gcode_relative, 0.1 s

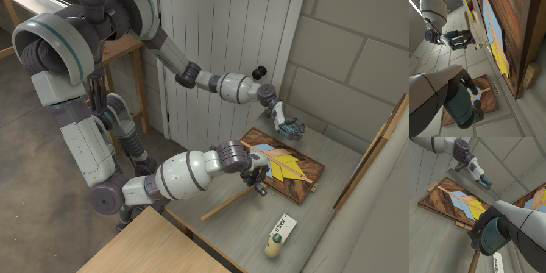R 694 -60 964, 14 -2 -99, 46 88 5, 14, tips 22 39 153, 33 73 154, 9 74 154. L 812 234 994, 99 -9 -12, 8 99 -15, 6, tips 24 -39 133, 26 -77 135, 9 -54 92. Base. Camera 787 -750 1897, -27 63 -73, 90 43 3

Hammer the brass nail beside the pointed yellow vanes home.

T1 G91 G1 X0.4 Y-0.9 Z8.5 A0.0 B0.0 C0.0 S0.2
T2 G91 G1 X0.0 Y0.0 Z0.0 A0.0 B0.0 C0.0 S5.9
